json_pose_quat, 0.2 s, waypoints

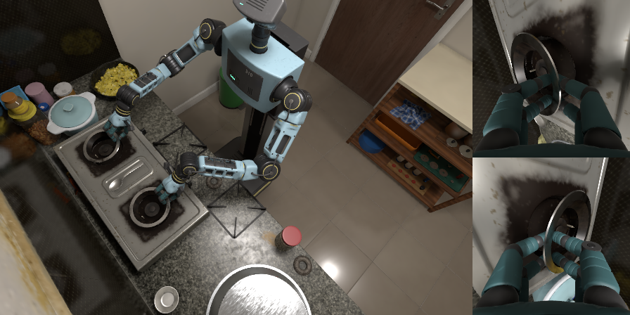R 630 -263 990, 60 0 -80, 80 -1 60, 0, tips 19 -5 128, 19 7 129, -19 7 128, -19 -5 128. L 632 111 990, 59 -10 -80, -79 14 -60, 0, tips 19 7 128, 19 -6 128, -19 -5 128, -19 8 128. Base. Camera 699 511 2038, -35 -29 -89, -74 67 7
{"right": {"position": [0.630, -0.263, 0.990], "rotation": [0.221, 0.673, 0.669, 0.225], "gripper": 0.000, "thumb": [0.019, -0.005, 0.128], "index": [0.019, 0.007, 0.129], "middle": [-0.019, 0.007, 0.128], "ring": [-0.019, -0.005, 0.128]}, "left": {"position": [0.632, 0.111, 0.990], "rotation": [0.207, -0.610, 0.726, -0.242], "gripper": 0.000, "thumb": [0.019, 0.007, 0.128], "index": [0.019, -0.006, 0.128], "middle": [-0.019, -0.005, 0.128], "ring": [-0.019, 0.008, 0.128]}, "base": [0.000, 0.000, 0.000]}

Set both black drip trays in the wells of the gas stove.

{"right": {"position": [0.626, -0.260, 0.972], "thumb": [0.019, 0.019, 0.112], "index": [0.019, -0.029, 0.098], "middle": [-0.019, -0.029, 0.098], "ring": [-0.019, 0.030, 0.100]}, "left": {"position": [0.629, 0.108, 0.971], "rotation": [0.206, -0.615, 0.722, -0.243], "thumb": [0.019, -0.018, 0.112], "index": [0.019, 0.028, 0.101], "middle": [-0.019, 0.027, 0.104], "ring": [-0.019, -0.029, 0.096]}}
